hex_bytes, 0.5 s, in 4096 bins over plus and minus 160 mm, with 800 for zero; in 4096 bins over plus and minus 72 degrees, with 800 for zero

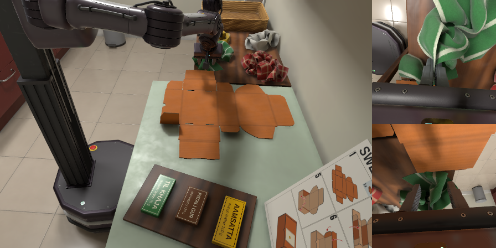R 97 578 1030, 3 82 57, -100 0 5, 50. L 113 578 1138, 0 100 0, 100 0 -6, 4. Base. Camera 641, 1 68 74, 100 -1 0

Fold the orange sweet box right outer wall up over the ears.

9097FB9A57FA8028028C97F88097F5800800800FFF800800800
